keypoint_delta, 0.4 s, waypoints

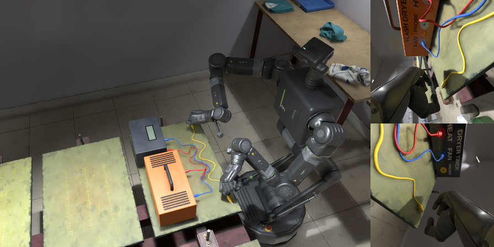R 61 1239 1183, -14 71 69, -98 0 -21, 11, tips 18 28 107, 17 66 108, 6 43 74, -10 40 66, -21 39 59. L 225 1238 726, 32 70 -64, 89 0 46, 12, tips 18 -27 106, 17 -66 108, 6 -43 74, -10 -41 66, -21 -39 59. Base. Camera 1286, 1 73 68, 100 -1 0

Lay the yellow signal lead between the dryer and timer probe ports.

R487546497503498502494498500t500500500i500500500m500500500r500500500l501500499 L487546496503501504504501502t500501500i500500500m500500500r500500500l500500500 B500500500
